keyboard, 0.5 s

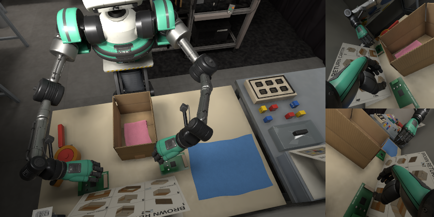R -290 763 158, 0 100 -1, 98 0 18, 38, tips 15 20 124, 21 73 125, 4 74 125, -12 75 122, -27 76 110. L 13 713 224, 0 100 1, 97 -1 24, 28, tips 15 -25 125, 21 -68 125, 4 -69 125, -13 -70 122, -27 -72 110. Base. Camera 1711, 0 86 51, 100 0 0

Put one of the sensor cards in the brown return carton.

R> d12 f47 s3 x1 L> a10 f68 s4
